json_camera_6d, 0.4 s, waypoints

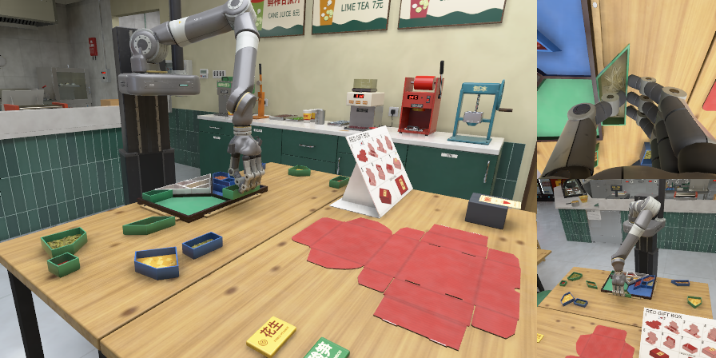R -82 21 1184, 3 97 25, 80 13 -59, 0, tips 0 -12 176, 30 9 178, 0 9 177, -30 9 178. Base. Camera 448, 2 -96 -28
{"arm": {"position": [-0.082, 0.021, 1.184], "rotation": [0.599, -0.211, 0.772, 0.800, 0.127, -0.586], "gripper": 0.000, "thumb": [0.000, -0.012, 0.176], "index": [0.030, 0.009, 0.178], "middle": [0.000, 0.009, 0.177], "ring": [-0.030, 0.009, 0.178]}, "base": [0.000, 0.000, 0.000]}

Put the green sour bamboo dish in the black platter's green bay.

{"arm": {"position": [-0.242, 0.013, 1.201], "rotation": [0.600, -0.213, 0.771, 0.800, 0.134, -0.585], "gripper": 0.000, "thumb": [0.000, 0.005, 0.168], "index": [0.030, 0.000, 0.174], "middle": [0.000, 0.002, 0.175], "ring": [-0.030, -0.001, 0.174]}, "base": [0.000, 0.000, 0.000]}
